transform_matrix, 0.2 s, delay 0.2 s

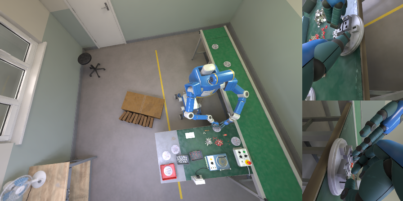R 578 78 31, 72 -1 -70, 20 96 19, 5, tips 17 32 106, 18 62 108, 6 42 73. L 543 235 28, 10 25 -96, -54 83 16, 30, tips 55 -104 74, 27 -145 95, 4 -153 102. Base. Camera 555 -713 1709, -32 -4 -95, 17 98 -9
right matrix: -0.668 0.203 0.716 0.578 0.279 0.960 -0.012 0.078 -0.690 0.192 -0.698 0.031; gripper: 0.005; thumb: 0.017 0.032 0.106; index: 0.018 0.062 0.108; middle: 0.006 0.042 0.073
left matrix: -0.839 -0.535 0.099 0.543 -0.501 0.830 0.245 0.235 -0.214 0.156 -0.964 0.028; gripper: 0.030; thumb: 0.055 -0.104 0.074; index: 0.027 -0.145 0.095; middle: 0.004 -0.153 0.102
base: 0.000 0.000 0.000

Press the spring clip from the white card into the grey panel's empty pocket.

right matrix: -0.675 0.183 0.715 0.581 0.230 0.973 -0.031 0.067 -0.701 0.143 -0.699 0.032; index: 0.018 0.061 0.108; middle: 0.006 0.044 0.074
left matrix: -0.843 -0.532 0.080 0.542 -0.496 0.826 0.267 0.237 -0.208 0.186 -0.960 0.024; gripper: 0.027; thumb: 0.056 -0.104 0.074; middle: 0.006 -0.147 0.108
